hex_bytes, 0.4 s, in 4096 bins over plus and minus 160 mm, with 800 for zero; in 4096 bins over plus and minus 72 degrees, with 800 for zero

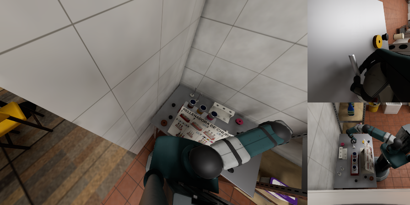R 692 901 192, -27 85 45, -41 32 -85, 1, tips 18 34 106, 18 57 108, 6 44 69. Base. Camera 931, 0 86 51, 100 0 0

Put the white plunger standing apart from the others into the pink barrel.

74976C687800800800FFF8008008008097FC7F48018017E8800800800
